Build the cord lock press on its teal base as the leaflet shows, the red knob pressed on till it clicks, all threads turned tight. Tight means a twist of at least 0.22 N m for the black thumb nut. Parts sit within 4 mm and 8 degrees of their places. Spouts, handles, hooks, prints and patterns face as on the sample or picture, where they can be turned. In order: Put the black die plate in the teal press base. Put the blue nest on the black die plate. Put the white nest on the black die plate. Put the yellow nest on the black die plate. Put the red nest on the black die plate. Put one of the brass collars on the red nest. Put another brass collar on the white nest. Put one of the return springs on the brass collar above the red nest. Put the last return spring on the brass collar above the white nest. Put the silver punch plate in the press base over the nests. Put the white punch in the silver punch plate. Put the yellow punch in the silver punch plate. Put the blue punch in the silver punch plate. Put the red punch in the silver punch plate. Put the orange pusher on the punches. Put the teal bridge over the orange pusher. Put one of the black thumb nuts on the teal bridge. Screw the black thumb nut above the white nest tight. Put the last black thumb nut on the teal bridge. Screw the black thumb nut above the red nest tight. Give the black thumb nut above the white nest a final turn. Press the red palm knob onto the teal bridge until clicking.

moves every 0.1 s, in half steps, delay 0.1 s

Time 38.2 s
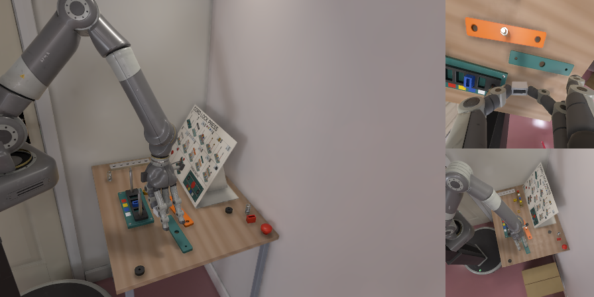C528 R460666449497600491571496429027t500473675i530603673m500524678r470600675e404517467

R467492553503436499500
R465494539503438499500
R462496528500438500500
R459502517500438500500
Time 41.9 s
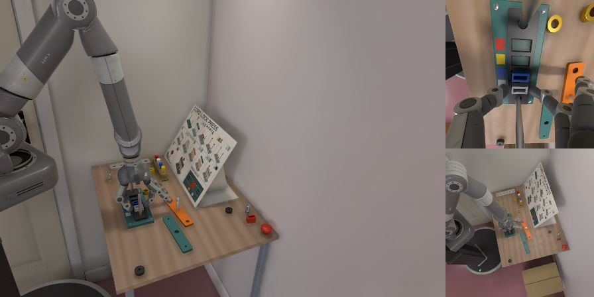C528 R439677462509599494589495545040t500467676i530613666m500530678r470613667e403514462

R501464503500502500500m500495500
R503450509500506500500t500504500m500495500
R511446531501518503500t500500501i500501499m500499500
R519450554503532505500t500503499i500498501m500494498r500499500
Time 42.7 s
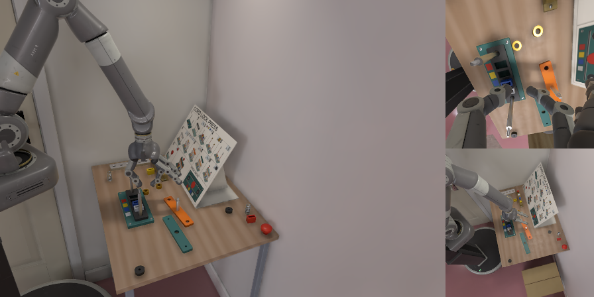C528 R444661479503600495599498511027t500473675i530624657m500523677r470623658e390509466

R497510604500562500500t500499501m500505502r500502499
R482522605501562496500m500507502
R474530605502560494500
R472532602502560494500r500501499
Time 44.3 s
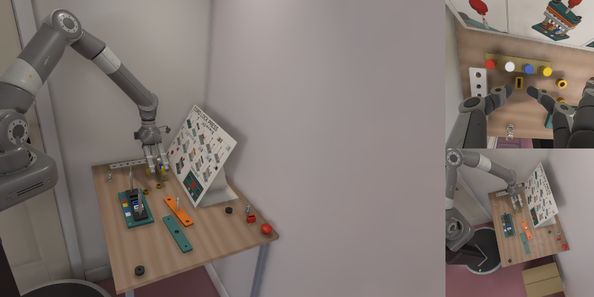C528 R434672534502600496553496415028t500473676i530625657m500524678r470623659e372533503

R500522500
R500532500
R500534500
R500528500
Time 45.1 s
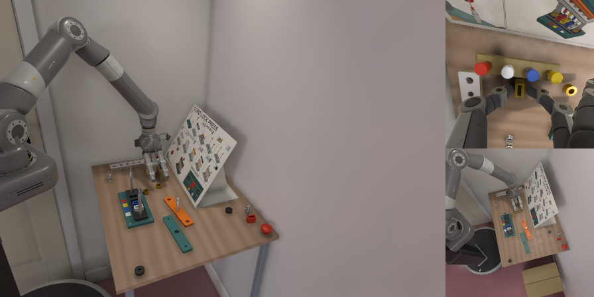C528 R434682534502600496553496415022t500476676i530625657m500521678r470623659e375539506

Rt500505500m500497500
R500500500t500501500m500499500
Rt500504498i500498501m500493497r500500499
Rt500508496i500494505m500486494r500496503
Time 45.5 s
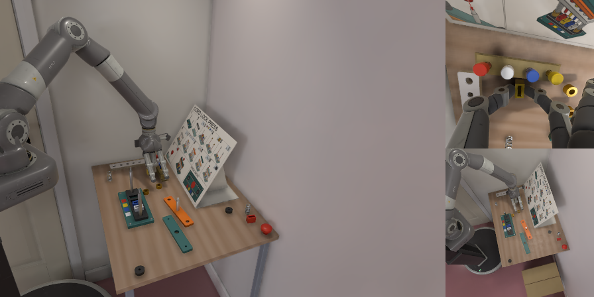C528 R434682534502600496553496415016t500479676i530625657m500518678r470623659e375539506

Rt500511496i500493506m500483493r500493506
R500498500t500510496i500492506r500493505
R500490500t500510496i500492506m500483493r500495504
R498480499i500492506r500495503
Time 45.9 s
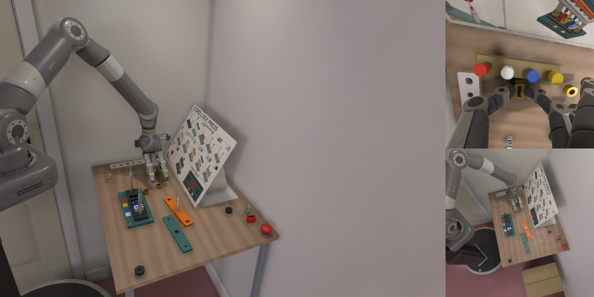C528 R434682534502600496553496415013t500480675i530617663m500516677r470614666e375539506

R494466494500492500500i500492505r500494504
R485460487500482500500i500492505
R471466478500468500500i500492505r500494504
R457480470500454500500i500492505
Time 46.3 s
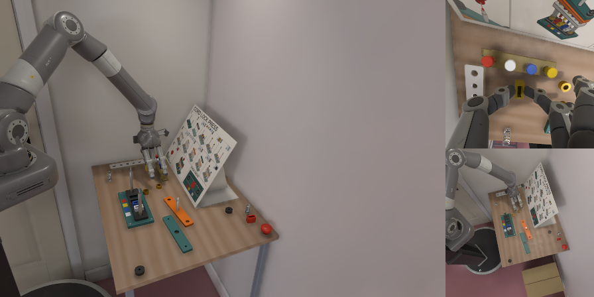C528 R433675533502600497558496419013t500480675i530607670m500516677r470608670e373533502

R449490463500444500500
R445498460498440499500i500496502r500499500
R447506462498444499500
R452514466498450499500
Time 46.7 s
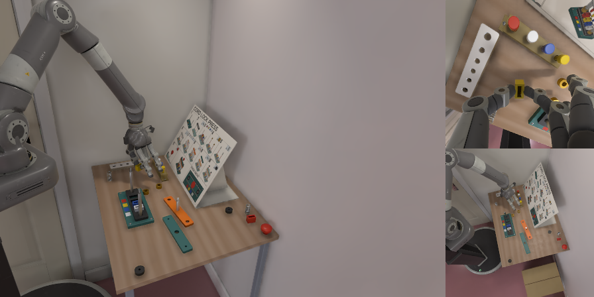C528 R422673526504600498585495448013t500480675i530600675m500516677r470603673e371524494

R466526475498464499500i500498500r500497501
R480536483500478500500r500496502
R490534493499490502500i500497501r500495502
R497524497i500498501r500495502
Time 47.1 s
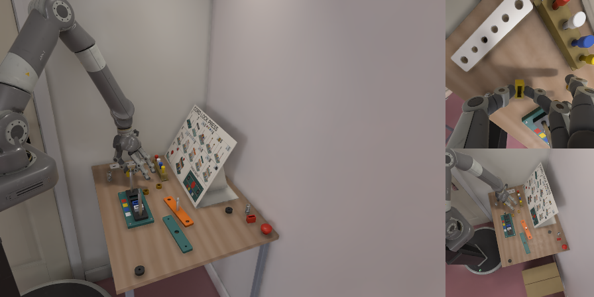C528 R414678520506600499597494475013t500480675i530597675m500516677r470601674e373522492

R500510500500500500500
hold
hold
R500502500t500505498m500492497
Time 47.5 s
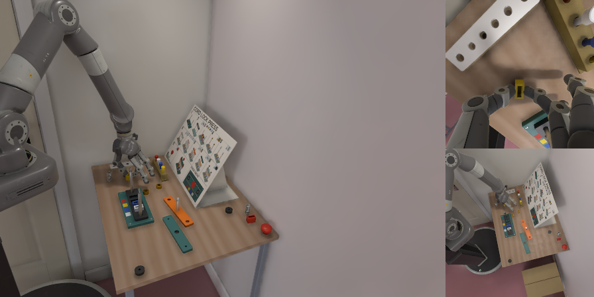C528 R414681520505600499597495476013t500480675i530595676m500516677r470596676e375524494

R500504500t500501500m500499500
Rt500498500m500501500
Rt500497500m500502500
R500500500t500496500m500503500
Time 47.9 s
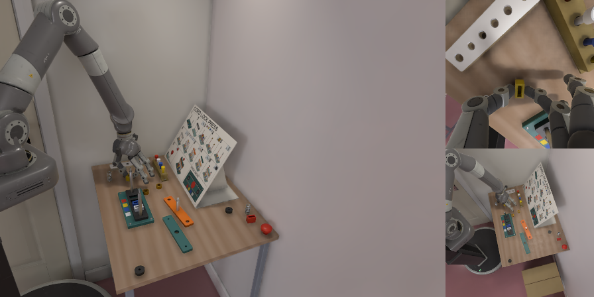C528 R414682520505600499597495476016t500479676i530595676m500518678r470596676e375524494

Rt500496500m500503500
Rt500498500i500507497m500504500r500507497
Rt500498500i500517491r500516491
R500498500i500520488m500503500r500517490
R500490500i500519487r500516489
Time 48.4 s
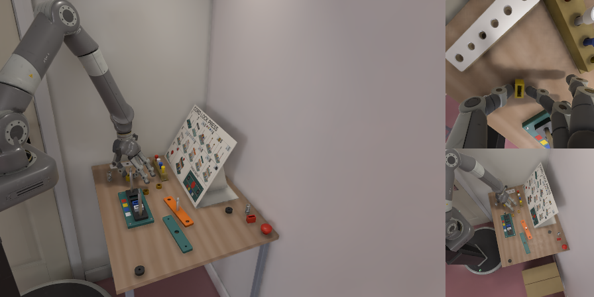C528 R414682520505600499597495476024t500475676i530602673m500522678r470603673e375524494

R500480500500498500500t500496500i500514490m500505500r500514490
R500464500500492500500t500492500i500509493m500508500r500511492
R500454500500486500500i500504496
R499460502500474500500i500502498r500502498
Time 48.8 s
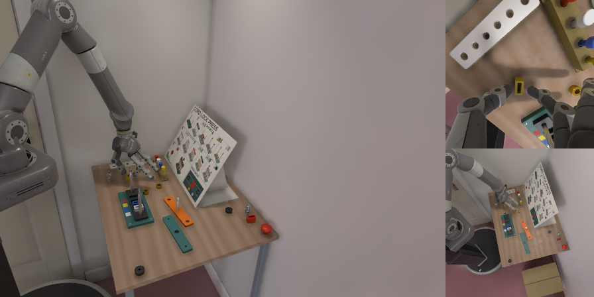C528 R414677520505600499598495479033t500471676i530623659m500527678r470622659e373521492

R499476504499462502500
R501488504499450502500i500505496r500502498
R501492503499442502500r500503497
R499496502499440502500i500502498
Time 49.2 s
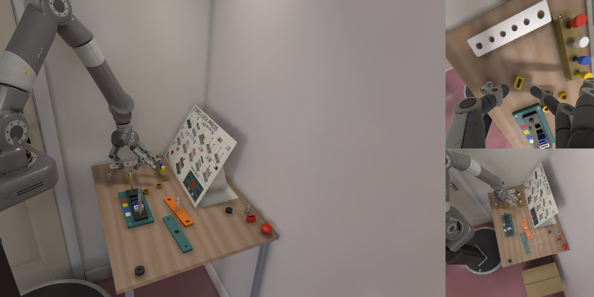C528 R414671520505600500600495507042t500467676i530623659m500532678r470622660e374517486

R500500500499440502500
R500502500499440502500r500504496
R500502500500438500500
R501504498500438500500
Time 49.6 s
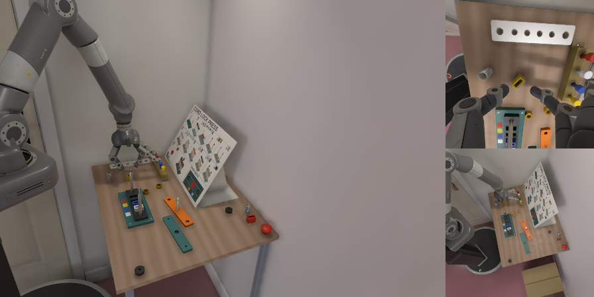C528 R414671521503600502586497551042t500466676i530625657m500532678r470622660e380516482

R499504497500440500500
R501504498500442500500
R501504498500446500500
R501504496502454501500
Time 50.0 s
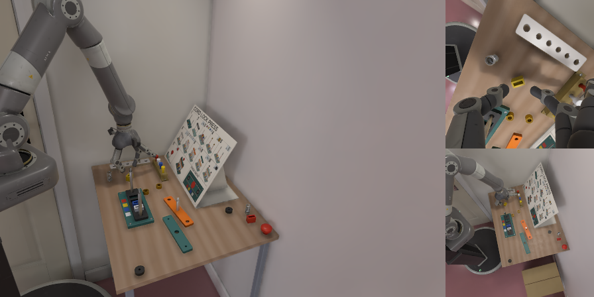C528 R414672520502600503553496584042t500466676i530624657m500532678r470622659e386515479

R501504496502464501500
R501502498500476500500
R500502500500486500500
R499500502500494500500
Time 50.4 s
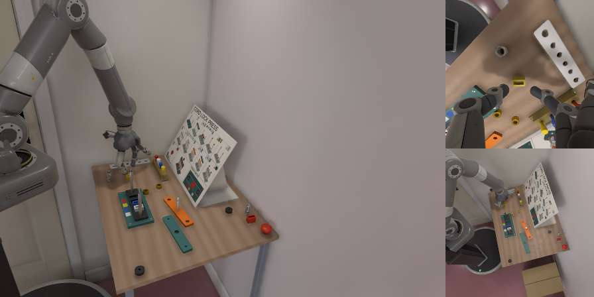C528 R414672520501600504527496596042t500466676i530624657m500532678r470622659e390516477

R500500500
hold
hold
R501510498
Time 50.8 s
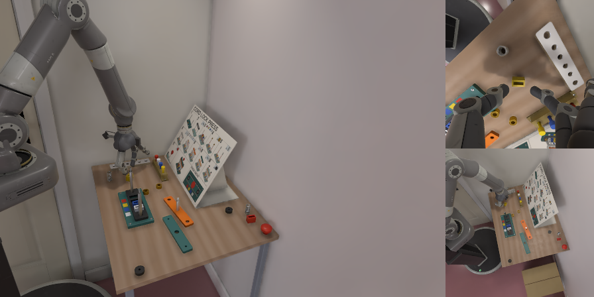C528 R414673520501600504524496597042t500466676i530624657m500532678r470622659e390516477

R501522498
R502530501500498500500
R501534503
R500530500
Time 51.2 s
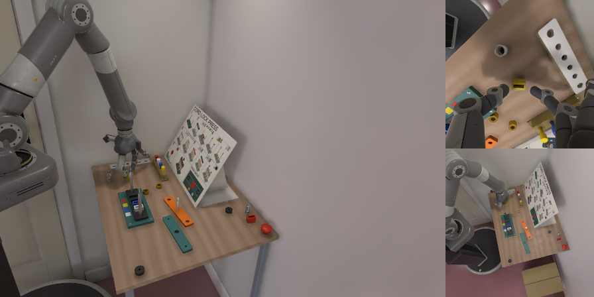C528 R414678520501600504524496597042t500466676i530624657m500532678r470622659e392518480

R500520500t500504500m500496500r500503497
R500510500t500510500m500495500
R500506500t500504500
Rt500505500m500495500
